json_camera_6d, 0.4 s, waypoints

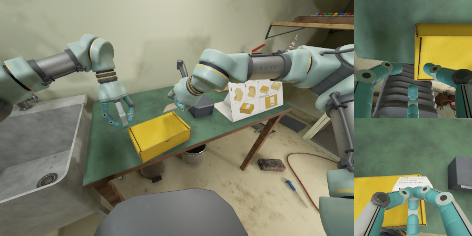R 0 -67 495, -34 15 93, 93 20 31, 0, tips 0 -6 146, 6 3 146, -7 4 146. L -199 15 471, 16 90 40, 47 -43 77, 39, tips 0 28 147, 24 -14 147, -24 -14 147. Base. Head -7 39. Camera 449, 0 -77 -63
{"right": {"position": [0.000, -0.067, 0.495], "rotation": [0.134, -0.968, 0.211, 0.930, 0.197, 0.312], "gripper": 0.000, "thumb": [0.000, -0.006, 0.146], "index": [0.006, 0.003, 0.146], "middle": [-0.007, 0.004, 0.146]}, "left": {"position": [-0.199, 0.015, 0.471], "rotation": [-0.867, -0.063, 0.494, 0.470, -0.432, 0.770], "gripper": 0.039, "thumb": [0.000, 0.028, 0.147], "index": [0.024, -0.014, 0.147], "middle": [-0.024, -0.014, 0.147]}, "base": [0.000, 0.000, 0.000], "head": [-0.119, 0.682]}

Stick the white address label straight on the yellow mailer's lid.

{"right": {"position": [-0.077, -0.054, 0.478], "rotation": [0.091, -0.971, 0.221, 0.923, 0.166, 0.348], "gripper": 0.000, "thumb": [0.000, 0.005, 0.140], "index": [-0.007, -0.004, 0.137], "middle": [0.007, -0.004, 0.137]}, "left": {"position": [-0.200, 0.015, 0.471], "rotation": [-0.867, -0.063, 0.494, 0.470, -0.432, 0.770], "gripper": 0.040, "thumb": [0.000, 0.028, 0.147], "index": [0.024, -0.014, 0.147], "middle": [-0.024, -0.014, 0.147]}, "base": [0.000, 0.000, 0.000], "head": [-0.119, 0.682]}
